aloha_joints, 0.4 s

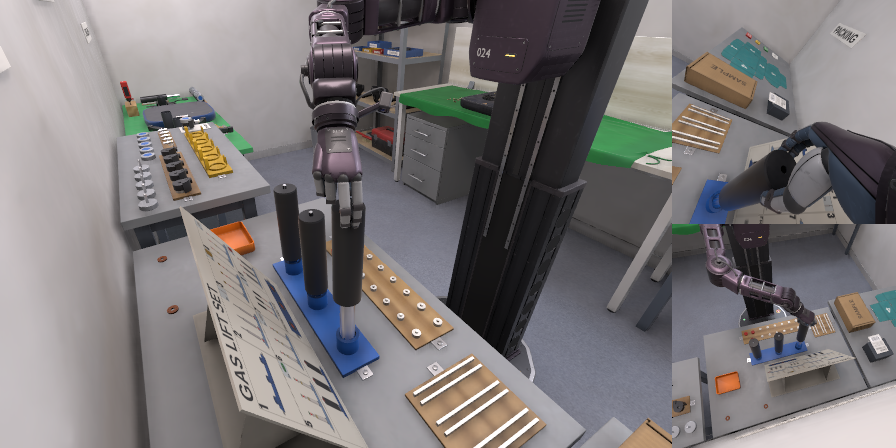R joints 85 8 -100 70 89 -41 0, 557 128 306, 0 0 -100, 46 89 0, 43, tips 13 10 104, 21 65 105, 5 65 106, -9 36 47, -18 35 42. Torso joints 824. Base. Camera 784 490 561, -42 -73 -54, -86 51 -2
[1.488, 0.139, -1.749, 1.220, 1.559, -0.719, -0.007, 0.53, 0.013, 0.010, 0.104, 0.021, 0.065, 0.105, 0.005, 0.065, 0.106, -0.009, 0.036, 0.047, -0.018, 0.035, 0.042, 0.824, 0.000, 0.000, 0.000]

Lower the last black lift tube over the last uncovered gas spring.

[1.350, 0.099, -1.768, 1.103, 1.515, -0.633, -0.084, 0.35, 0.014, 0.034, 0.100, 0.019, 0.053, 0.103, 0.005, 0.052, 0.102, -0.009, 0.036, 0.047, -0.018, 0.035, 0.042, 0.827, 0.000, 0.000, 0.000]
